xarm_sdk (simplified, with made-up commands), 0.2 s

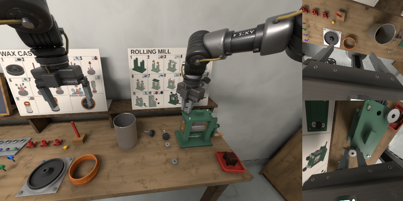R 560 -218 185, 0 0 -100, -86 -52 0, 22. L 486 227 293, 0 0 -100, 0 -100 0, 110. Base. Camera 140 -9 498, 85 -8 -52, -10 -100 0
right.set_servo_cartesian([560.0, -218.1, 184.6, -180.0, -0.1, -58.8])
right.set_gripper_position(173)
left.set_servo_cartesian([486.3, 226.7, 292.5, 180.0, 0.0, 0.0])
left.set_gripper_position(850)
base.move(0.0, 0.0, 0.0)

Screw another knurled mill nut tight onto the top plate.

right.set_servo_cartesian([560.2, -218.1, 185.6, -180.0, -0.1, -92.3])
right.set_gripper_position(94)
left.set_servo_cartesian([485.9, 226.9, 292.6, 180.0, 0.0, 0.0])
